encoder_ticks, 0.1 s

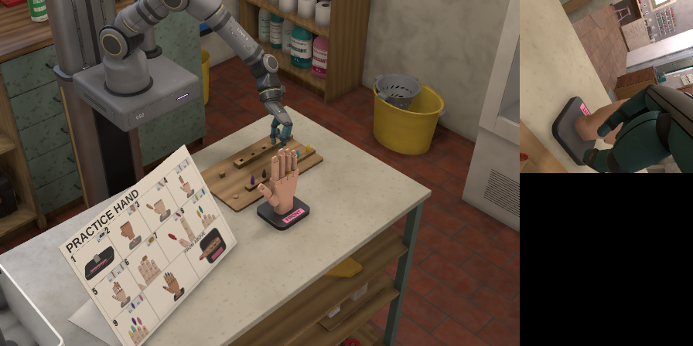R joints -24 41 9 97 -82 45 93, 547 165 134, 9 -36 -93, 99 -7 13, 9, tips 13 24 104, 13 55 105, 5 37 63. Torso joints 591. Base. Camera 1618 -879 1251, -57 52 -63, 67 74 0
1771,2516,2156,3156,1116,2559,3103,9,13,24,104,13,55,105,5,37,63,591,0,0,2048

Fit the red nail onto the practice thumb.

1728,2597,2135,3153,1048,2572,3217,6,13,25,105,13,53,105,4,37,63,591,0,0,2048
